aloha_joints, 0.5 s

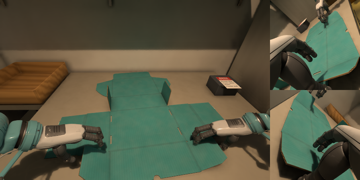R joints 27 48 -3 106 97 -86 -54, 443 -265 26, 5 25 -97, 20 95 26, 74, tips 15 2 124, 21 91 125, 4 91 125. L joints 28 45 -10 141 74 -78 -6, 384 144 87, 12 -23 -97, -45 85 -26, 73, tips 15 -3 124, 21 -91 125, 4 -91 125. Torso joints 242. Base. Head 0 36. Camera 183 0 450, 81 0 -58, 0 -100 0
[0.487, 0.782, -0.175, 2.465, 1.298, -1.364, -0.102, 0.76, 0.015, -0.003, 0.124, 0.021, -0.091, 0.125, 0.004, -0.091, 0.125, 0.466, 0.835, -0.056, 1.854, 1.700, -1.497, -0.950, 0.77, 0.015, 0.002, 0.124, 0.021, 0.091, 0.125, 0.004, 0.091, 0.125, 0.242, 0.000, 0.000, 0.000, -0.001, 0.622]

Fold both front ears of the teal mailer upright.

[0.435, 0.739, -0.250, 2.458, 1.187, -1.321, -0.125, 0.76, 0.015, -0.003, 0.124, 0.021, -0.091, 0.126, 0.004, -0.090, 0.125, 0.511, 0.824, -0.086, 1.934, 1.685, -1.489, -0.838, 0.76, 0.015, 0.003, 0.125, 0.021, 0.091, 0.126, 0.004, 0.090, 0.125, 0.242, 0.000, 0.000, 0.000, -0.001, 0.624]
